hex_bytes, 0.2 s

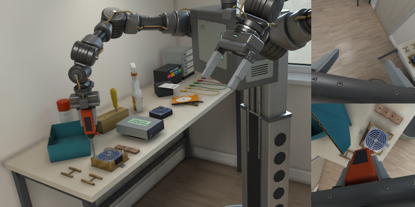R -324 539 1284, -2 100 2, 100 1 8, 42. L 130 264 827, -59 76 -26, -38 2 93, 110. Base. Camera 1520, -4 35 93, 99 10 0

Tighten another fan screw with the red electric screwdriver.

7FF807808800800800B64800800800800800800000800800800
